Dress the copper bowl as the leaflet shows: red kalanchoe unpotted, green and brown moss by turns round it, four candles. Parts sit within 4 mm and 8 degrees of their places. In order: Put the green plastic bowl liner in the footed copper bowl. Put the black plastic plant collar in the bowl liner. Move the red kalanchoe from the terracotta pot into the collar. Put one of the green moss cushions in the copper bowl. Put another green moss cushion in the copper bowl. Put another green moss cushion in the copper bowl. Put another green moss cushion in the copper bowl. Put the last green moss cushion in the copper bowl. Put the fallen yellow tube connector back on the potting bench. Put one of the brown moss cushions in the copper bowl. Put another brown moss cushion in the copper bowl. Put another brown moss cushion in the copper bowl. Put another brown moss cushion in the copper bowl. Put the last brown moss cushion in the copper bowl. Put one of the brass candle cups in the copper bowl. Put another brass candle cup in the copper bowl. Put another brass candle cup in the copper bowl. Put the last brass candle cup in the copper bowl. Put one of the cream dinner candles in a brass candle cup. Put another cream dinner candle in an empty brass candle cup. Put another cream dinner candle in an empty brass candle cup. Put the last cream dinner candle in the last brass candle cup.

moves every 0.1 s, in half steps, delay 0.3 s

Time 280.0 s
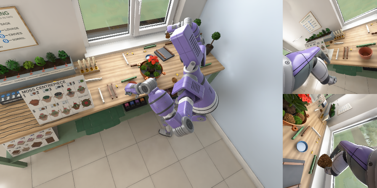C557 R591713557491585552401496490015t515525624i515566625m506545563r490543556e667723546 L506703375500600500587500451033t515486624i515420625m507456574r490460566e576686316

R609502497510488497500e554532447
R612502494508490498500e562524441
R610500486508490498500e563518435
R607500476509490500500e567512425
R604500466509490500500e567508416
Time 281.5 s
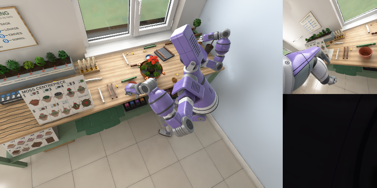C557 R665714543474571566407500464015t515526624i515566625m506545563r490543556e705742492 L506703375500600499587500451033t515486624i515420625m507456574r490460566e576686316

B501501500
B502504499
B504506498
B506509497
B508511497
B509514496
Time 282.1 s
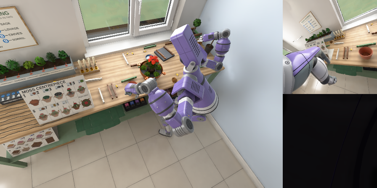C557 R665714542474571566407500464015t515526624i515566625m506545563r490543556e704742491 L506703375500600499587500451033t515486624i515420625m507456574r490460566e575686315

B510516495
B512518495
B514520495
B515523494
B517525492
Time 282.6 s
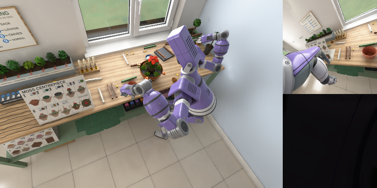C557 R660714537475571566406500465015t515526624i515566625m506545563r490543556e699742485 L498703372500600499586500450033t515486624i515420625m507456574r490460566e567686312

B518527492
B519528492
B520530491
Rt501508499i501492498m500500499 B521531491
B522534490
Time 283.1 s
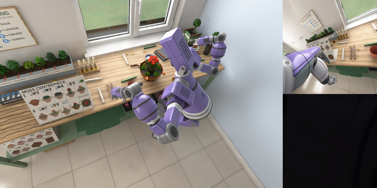C557 R650714528477571567405500467015t515526624i515566625m506545563r490543556e688742475 L484703366500600499585500448033t515486624i515420625m507456574r490460566e552686305

B524535490
B524535490
B525537489
B525538489
B526539489
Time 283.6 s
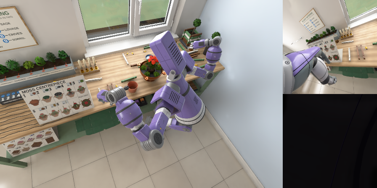C557 R636714515479570568404500471015t515526624i515566625m506545562r490543556e672742461 L465703360500600499583500445033t515486624i515420625m507456574r490460566e530686296

B527540489
B526539489
B527539488
B527540488
B527540488
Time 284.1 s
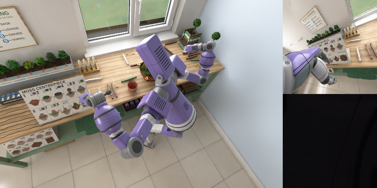C557 R619714501482570569403500475015t515526624i515566625m506545562r490543556e653742445 L442703352500600499581500441033t515486624i515420625m507456574r490460566e504686286

B527539489
B527539489
B526538489
B525538489
B524537489
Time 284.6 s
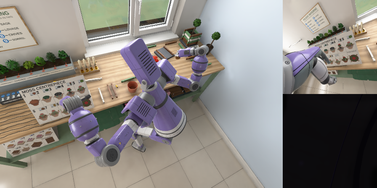C557 R601714487485570569402500479015t515526624i515566625m506545562r490543556e632742430 L417703346500600499578500438033t515486624i515420625m507456574r490460566e477686277

B524536490
B523535490
B523534490
B522532490
B521530491
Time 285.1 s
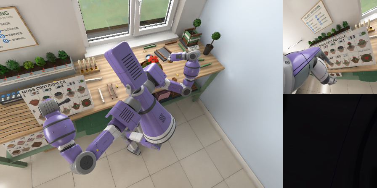C557 R584714474488570570401500483015t515526624i515566625m506545562r490543556e613742416 L394703341500600499576500434033t515486624i515420625m507456574r490460566e451686270

B519528492
B517526493
B516525493
B515523493
B514520494
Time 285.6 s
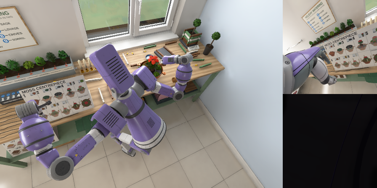C557 R568714464490571570401500487015t515526624i515566625m506545562r490543556e595742405 L374704338500600499573500432033t515486624i515420625m507456574r490460566e428686265

B512518495
B511516496
B509514496
B507511497
B506509497
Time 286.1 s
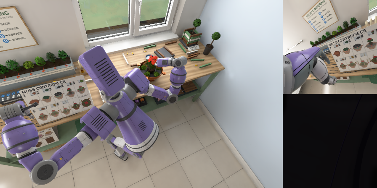C557 R558714458492571570401500489015t515526624i515566625m506545562r490543556e583742397 L361703336500600499571500430033t515486624i515420625m507456574r490460566e413686261

B504506498
B502504499
hold
hold
hold
